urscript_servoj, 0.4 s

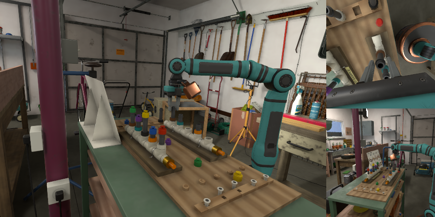R joints 33 -7 97 0 89 -116, 503 -282 151, 0 0 -100, -99 11 0, 35. Camera 1126 525 376, -55 -80 -22, -83 55 6
servoj([0.5701, -0.1202, 1.6996, 0.0036, 1.5616, -2.0289])
rq_move(173)

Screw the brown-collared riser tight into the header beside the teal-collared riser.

servoj([0.5695, -0.1196, 1.6994, 0.0043, 1.5611, -1.4282])
rq_move(208)
